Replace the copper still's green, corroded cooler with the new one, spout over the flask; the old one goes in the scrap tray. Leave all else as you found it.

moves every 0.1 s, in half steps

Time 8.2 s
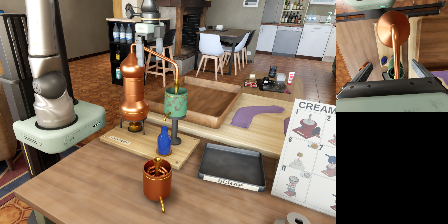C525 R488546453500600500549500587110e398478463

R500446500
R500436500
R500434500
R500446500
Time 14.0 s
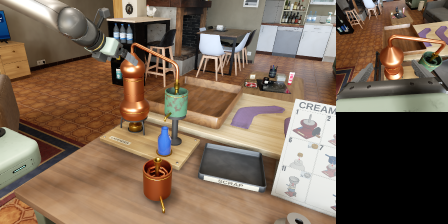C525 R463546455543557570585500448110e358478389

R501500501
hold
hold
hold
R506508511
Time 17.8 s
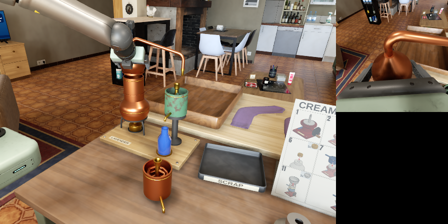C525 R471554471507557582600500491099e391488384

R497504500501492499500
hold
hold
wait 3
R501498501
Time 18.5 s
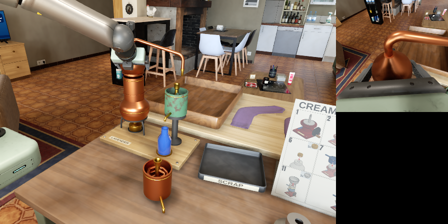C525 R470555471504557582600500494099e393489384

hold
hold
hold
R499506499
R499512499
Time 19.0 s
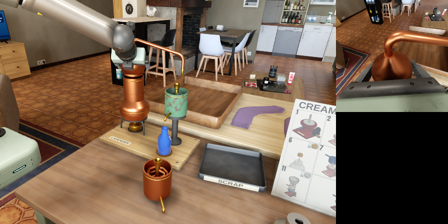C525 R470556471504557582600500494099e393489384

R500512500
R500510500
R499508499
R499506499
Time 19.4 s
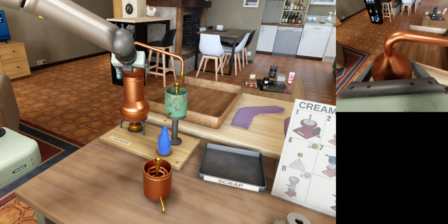C525 R470558471505557582600500494099e394490384

hold
hold
hold
R500500500500500500510
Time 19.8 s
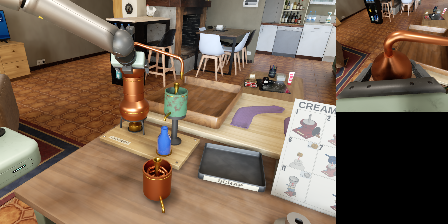C525 R470559471505557582600500494100e394490384

hold
hold
hold
R501496493
R498488482
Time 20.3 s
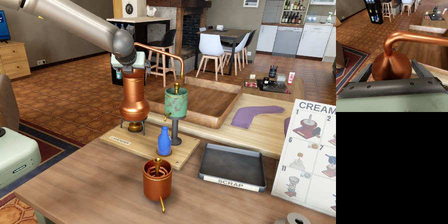C525 R470558470505557582600500494109e394490383

R496476466
R497466453
R501466443500502500500
R505476439500508500500
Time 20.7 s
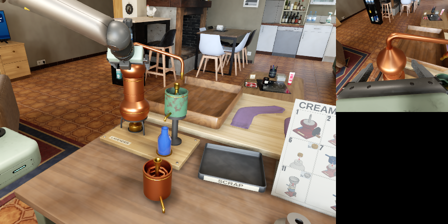C525 R470552459506557582600500493109e388487381

R518492434500516500500
R535510428501528499500
R553526429503536500500
R568536440503538500500
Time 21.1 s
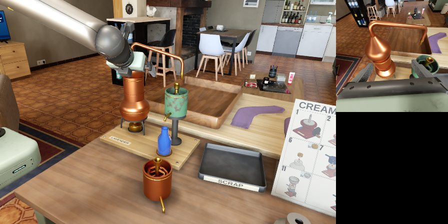C525 R479555444524555580596500471109e384485378

R579544451501540499500
R582546462501542499500
R576540472501538499500
R563534474500532500500
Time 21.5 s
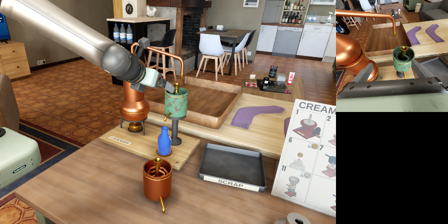C525 R496564436546554570584500445109e391489376

R546526477500522500500
R532518483501514499500
R519510488
R510504493
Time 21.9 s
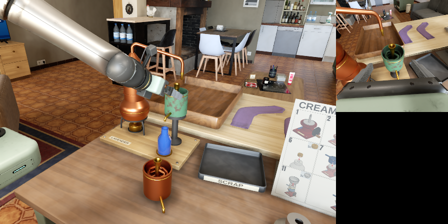C525 R502567433552554566578500438109e395491374

R507504496500502500500
hold
hold
R500500500
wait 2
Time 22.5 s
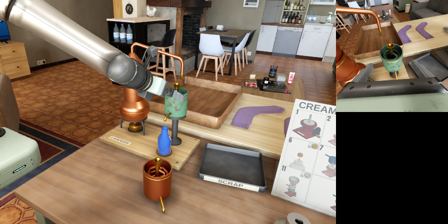C525 R503568432553554566578500437109e396492374

R506508511
R515516522
R527528536
R535536544
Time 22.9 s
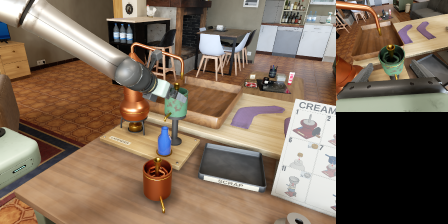C525 R507572438553554566578500437109e400494375

R537538548
R534534543
R526526530
R518518522
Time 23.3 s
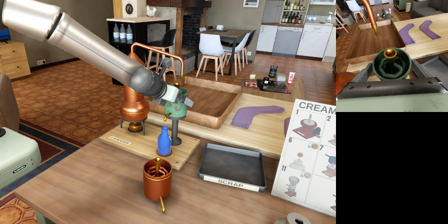C525 R513579446553554566578500437109e410502378

R509508511
hold
hold
R500500500500500500460
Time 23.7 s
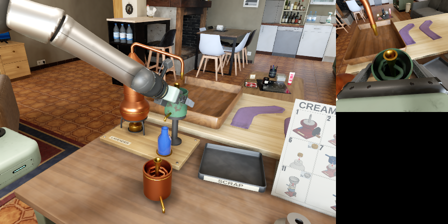C525 R515580447553554566578500437109e412503378

R500500500500500500460
R500500500500500500460
R499500501500500500490
R499498501500500500490
R499492501500500500490
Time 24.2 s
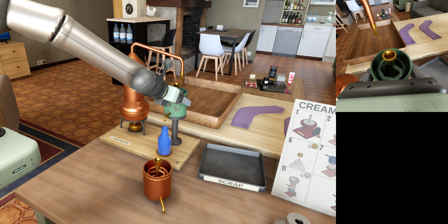C525 R515580448553554566578500437082e412503378

R500484500
R500474500
R500472500
R499480499
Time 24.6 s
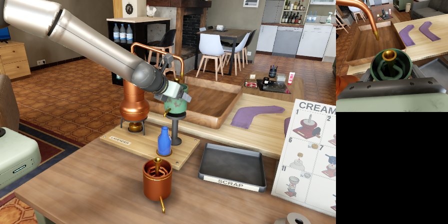C525 R515575448553554566578500437082e410501380

hold
hold
hold
R515492492
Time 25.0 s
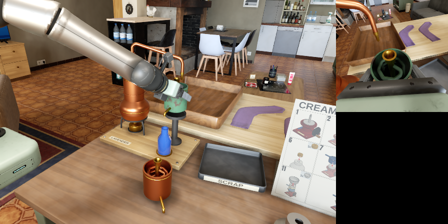C525 R515575447553554566578500437082e409500380

R535488481500502500500
R558490464499510499500
R574492454499520499500
R586504444500526500500
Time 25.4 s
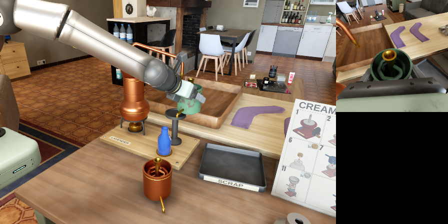C525 R529573439559554560571500430082e413504382

R592516441500528500500
R592532438501528499500
R586542441501528499500
R585550442500528500500
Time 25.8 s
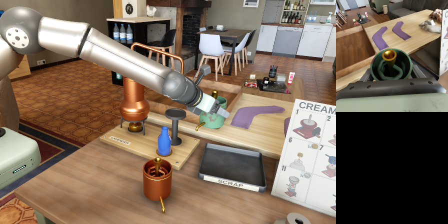C525 R549581426570554547555500417082e423515385

R583554447500528500500
R582560448499528499500
R575564450499528499500
R560564463501524499500
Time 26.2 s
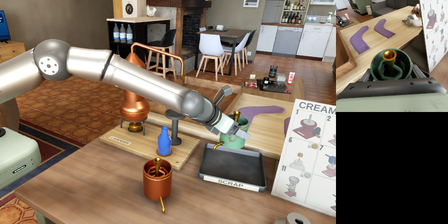C525 R566595416578554532538500407082e433532391

R543562475501520499500
R522552485
R505538494499504499500
R498516496
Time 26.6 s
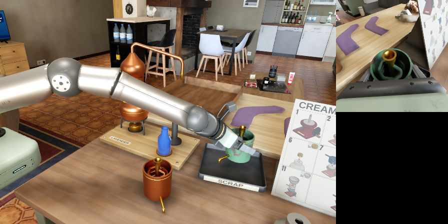C525 R570605413580554526531500405082e438543393

hold
R500498500
hold
hold
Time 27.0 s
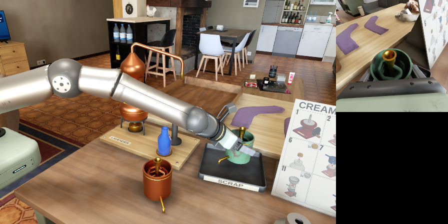C525 R570606413580554526531500405082e438544393

R499508501
R496520502
R497528500
R500524500
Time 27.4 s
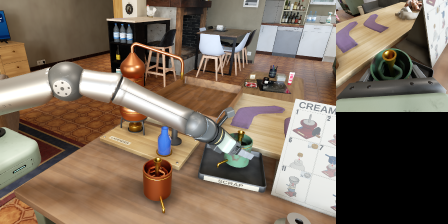C525 R570610413580554526531500405082e438545391

R500520500
R499514499
R499508499
R500506500
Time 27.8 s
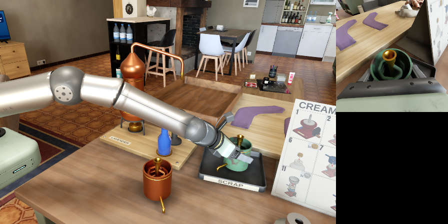C525 R570614413580554526531500405082e439548390

R500502500
hold
hold
R499500501500500500527
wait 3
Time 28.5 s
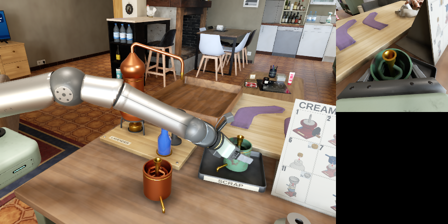C525 R570614413580554526531500405082e439548390

hold
hold
hold
hold
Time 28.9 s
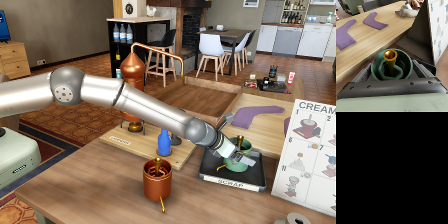C525 R570614414580554526531500405109e439548390

R493496496
R478486491
R461472486
R444462480
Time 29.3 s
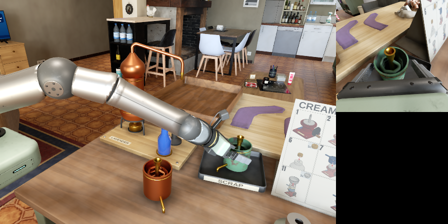C525 R564610411580554526531500405109e437541384

R430462472501492501500
R418464461501480501500
R414468454500468500500
R408470452499462501500
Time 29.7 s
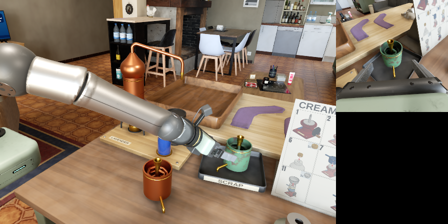C525 R546602403575554539546499411109e427529359

R407472450500460503500
R404470451501460501500e440460432
R404474451501462501500e439466440
R402476449500464503500e441468452
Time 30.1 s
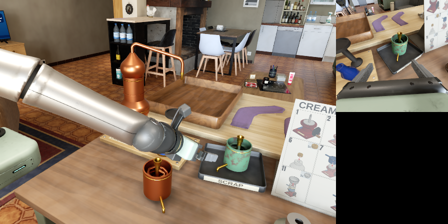C525 R525596392561554558569499428109e414520344

R404482448500464503500
R405490441499464501500
R407502435499464501500
R412512430500466503500
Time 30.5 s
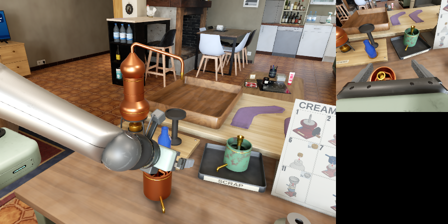C525 R507594381546555570584499445109e402515335

R421520429501472501500
R436526434501480501500
R452526446500486503500
R468520461
